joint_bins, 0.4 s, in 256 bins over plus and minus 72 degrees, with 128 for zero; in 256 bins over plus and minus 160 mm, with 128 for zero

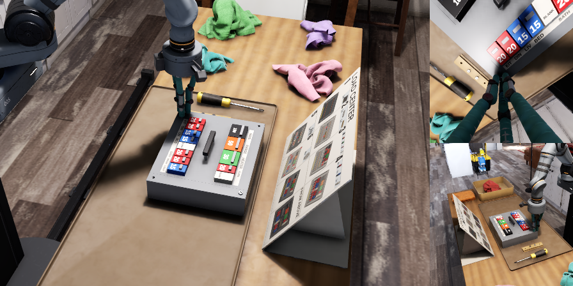R joints -37 14 40 112 -8 32 -164, 508 235 921, 0 0 -100, -1 -100 0, 10. Torso joints 832. Base. Camera 836 -934 1837, -15 75 -65, 97 22 3

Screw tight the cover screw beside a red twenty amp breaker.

119 141 129 126 127 130 169 14 127 128 128 128
